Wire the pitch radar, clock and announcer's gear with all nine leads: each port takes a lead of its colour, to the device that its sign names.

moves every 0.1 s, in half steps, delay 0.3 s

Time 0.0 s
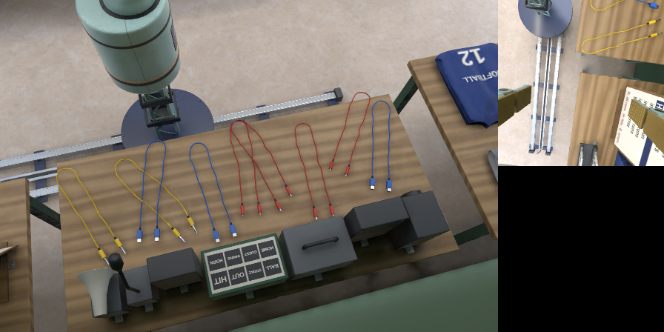C567 R303728370500600500524500403176e352554430

hold
B504500500
B516500500
B531500500
B545500500
B553500500
B555500500
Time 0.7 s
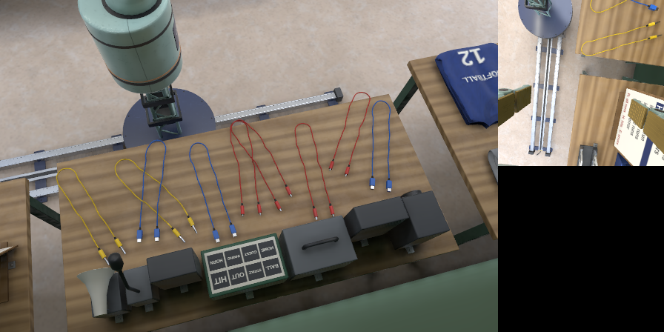C567 R307728370501600500524500403176e354554430

B552500500
B543500500
B530499500
B514499500
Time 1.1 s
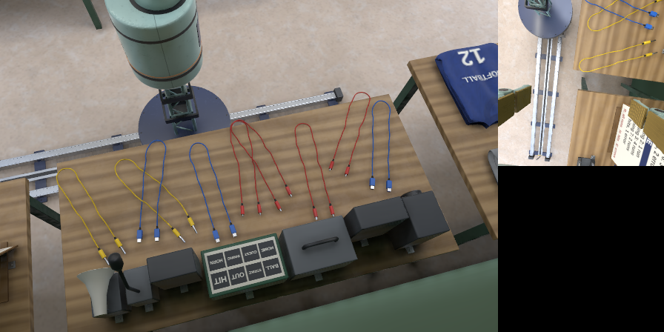C567 R328728376500600500524500403176e374554435

hold
hold
hold
hold
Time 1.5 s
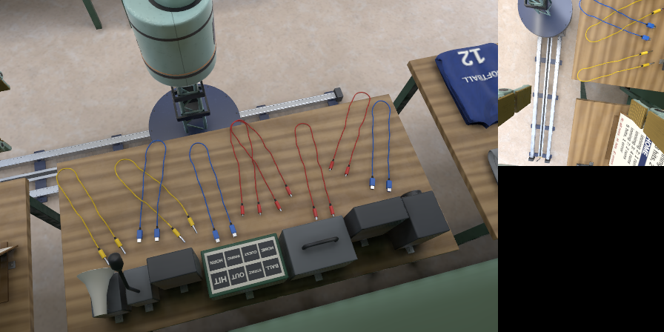C567 R339728378499600500524500403176e388554438

hold
hold
R518504498499504501460
R538510494497508503460
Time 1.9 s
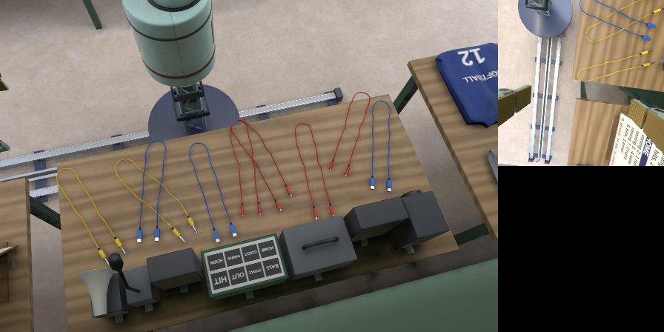C567 R338728378500600500524500403176e387554438

R569518490494514503460
R589522486493520502500
R601524487492522503460
R606524486490522502460
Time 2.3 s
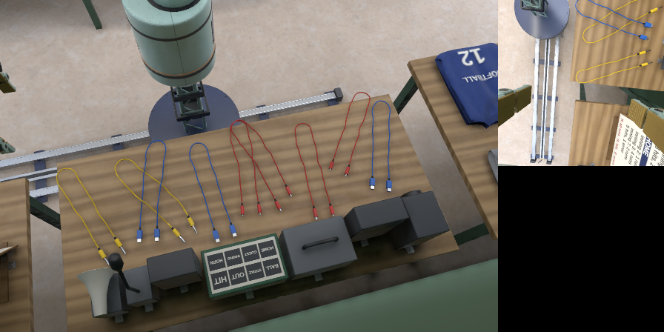C567 R343729377499600499520499402171e389554438

R608528486490520499460
R607528484489520498460
R606528486489520498460
R606526486488518495460
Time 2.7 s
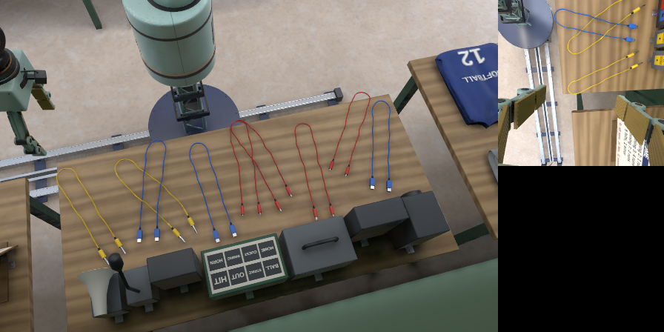C567 R365735374495600493504494400128e399551436

R606526486488518495460
R605526483487518493460
R607526484488518492461
R606528486488518492500
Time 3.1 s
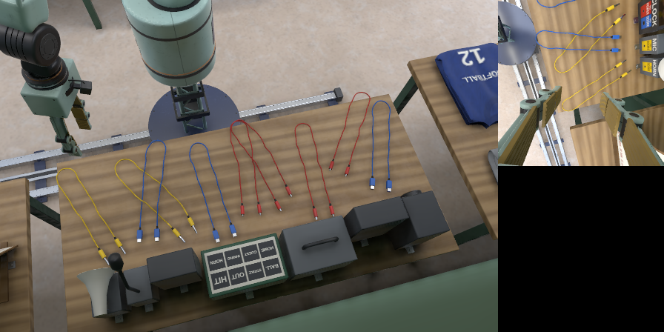C567 R387741371493599486490486402071e410551431

R600526486490518493500
R598522485490514493500
R602516480491514492500
R615518478488516489500
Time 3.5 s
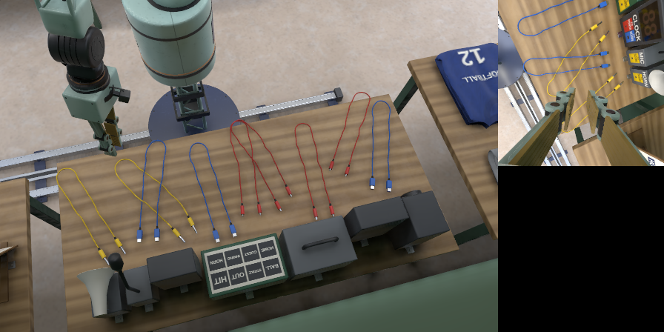C567 R408747368495598478476478405025e420552425

R614524480487516488500
R614528482487516485500
R611528483488514484500
R608528483487514482500
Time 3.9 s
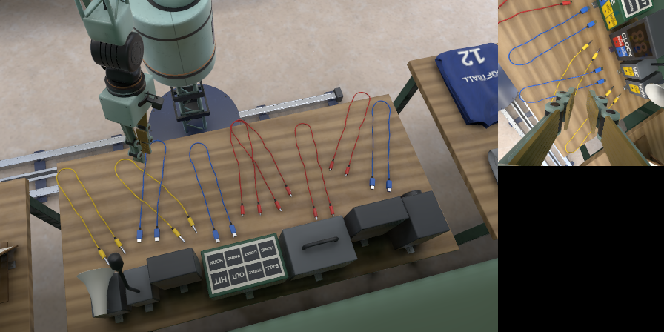C567 R428751365496596472464472411025e432555418

R610528481487514482500
R610528484488514481500
R608526483488514478500
R608528483489514476500
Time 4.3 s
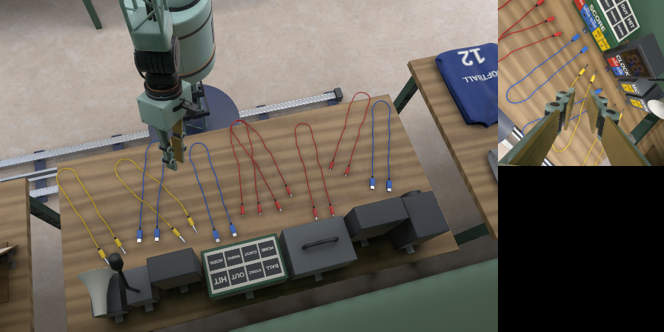C567 R451757362500593464451468419025e448560410

R608530483489514476500
R608532483488514475500
R607536484489514474500
R604538484490514472500
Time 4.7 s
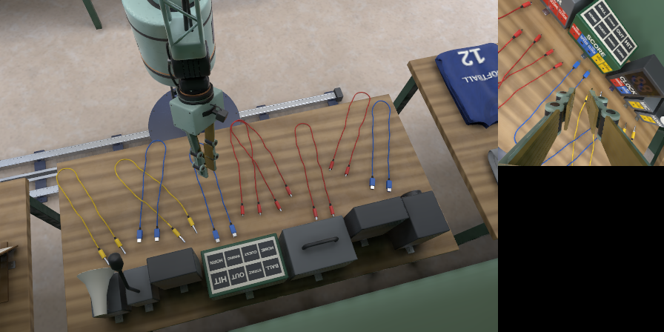C567 R473763358506590456438469428025e464568403

R603542483493514472500
R601544484492514471500
R598552485495514471500
R597558486495516471500
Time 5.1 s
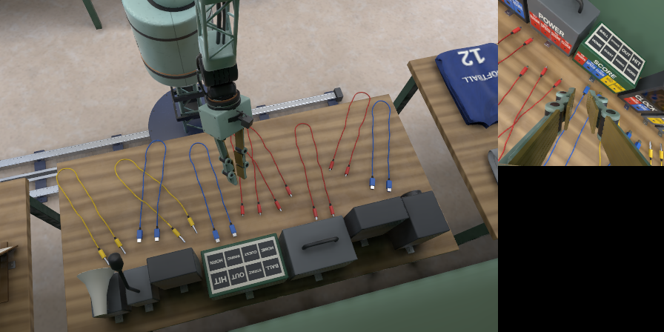C567 R495770355515585449425476438025e482579396

R589568486496518469500
R580578490496518469500
R560584490498512476500
R541586494501504487500
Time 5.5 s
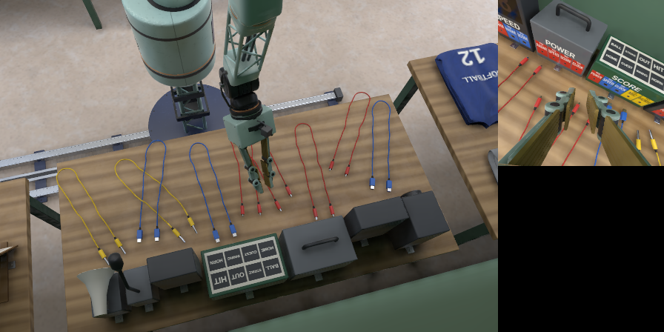C567 R515781352523579443415488449025e499594389

R520574496504498496500
R507556498
R500532500
hold
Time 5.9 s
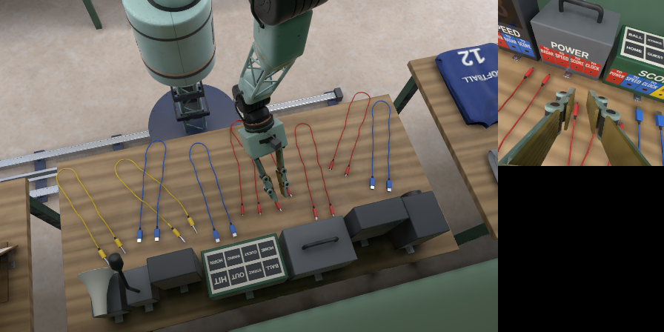C567 R526798351528576441410499456025e514616381

R500502500
hold
hold
hold
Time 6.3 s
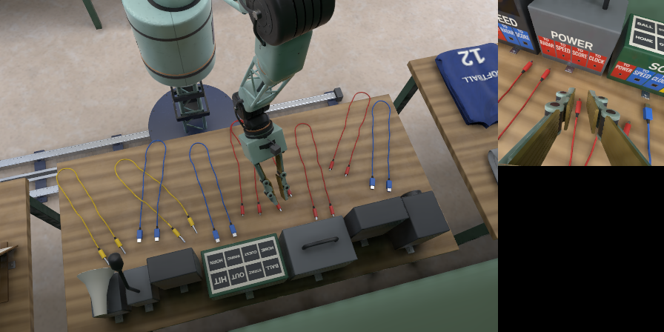C567 R527804351529576442410500456025e515624377

R500512500500502500500
R501526501
R500542503500504500500
R500548503500506500500
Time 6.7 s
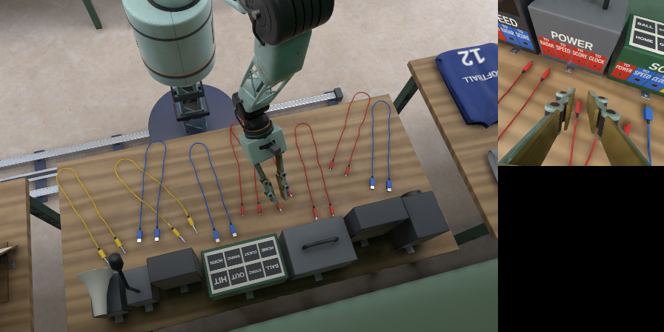C567 R527804350529576442410500455025e515624377

R500546503
R500540503
R499528501500502500500
R500520500
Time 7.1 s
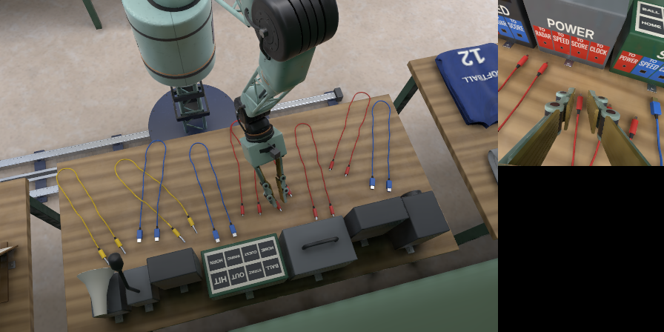C567 R527813351527577442409500458025e519632375

R500510500
hold
R500502500
R500500500500500500475
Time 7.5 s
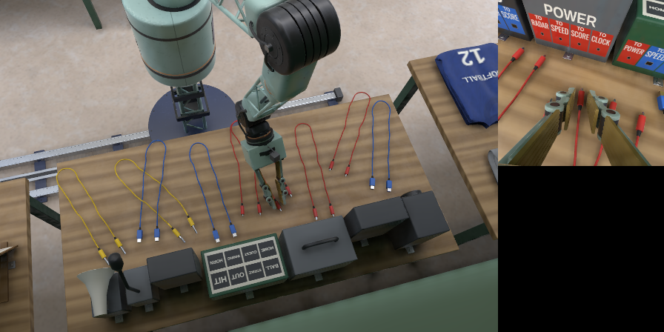C567 R527818351526576441409500459025e521640374

hold
hold
hold
hold
hold
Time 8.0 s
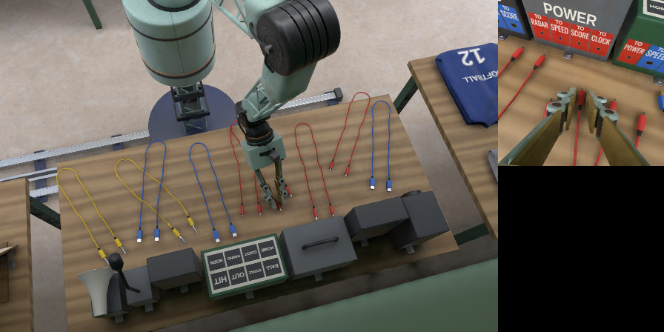C567 R527818351526576441409500459015e521640373

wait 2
R500484500
R504464496
R521444484501510501500
R540440469501518501500
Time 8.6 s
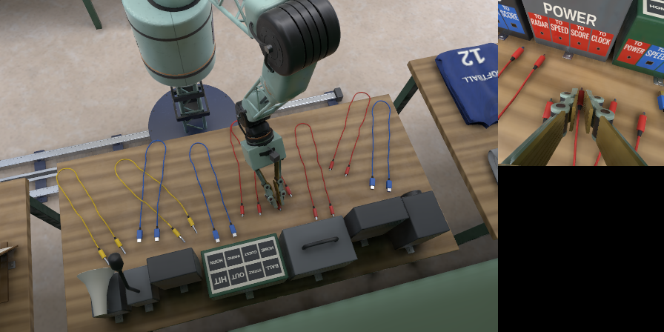C567 R527818351526576441409500459011e521640373

R555464458500524503500
R558492455499524501500
R550514467497516500500
R532516483497508500500
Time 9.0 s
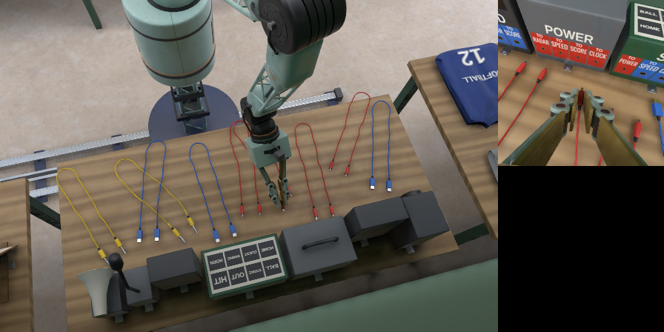C567 R531809348523577440407501464011e523628380

R514510494
hold
hold
hold
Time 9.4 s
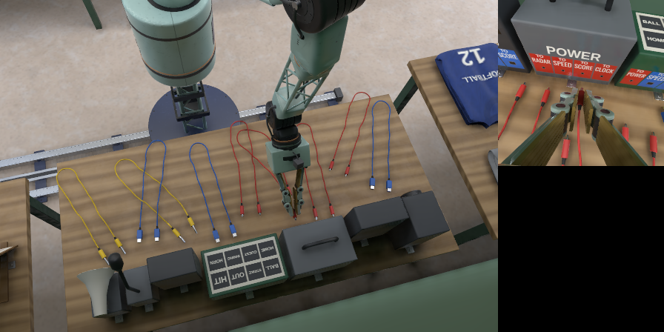C567 R540809341515577437403500476011e532627387

hold
R505500480
R508500461
R510502457
